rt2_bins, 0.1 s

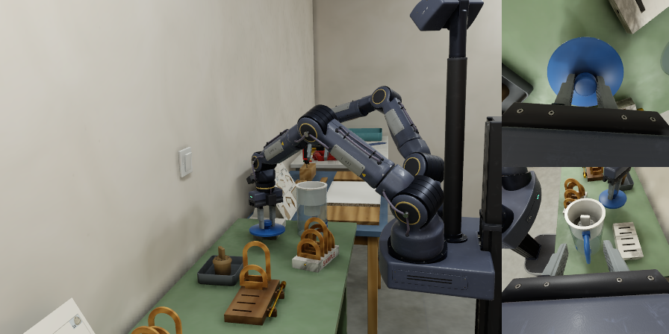R 470 -347 271, -9 81 -58, 99 11 0, 56. L 561 8 99, 0 0 -100, -63 -78 0, 32. Base. Camera -6 1495 628, 38 -91 -20, -93 -37 -5

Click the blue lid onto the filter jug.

0 128 128 128 128 128 128 126 127 126 146 128 128 128 254 128 128 128
